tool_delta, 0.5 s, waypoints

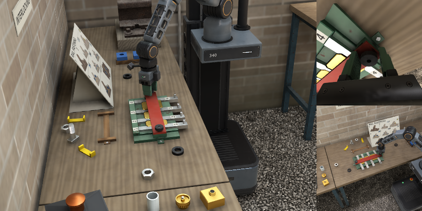R -72 819 1597, 1 100 0, 42 0 91, 41. Base. Camera 874, -2 49 87, 100 4 0

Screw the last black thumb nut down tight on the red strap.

R500500500500501371500 B500500500
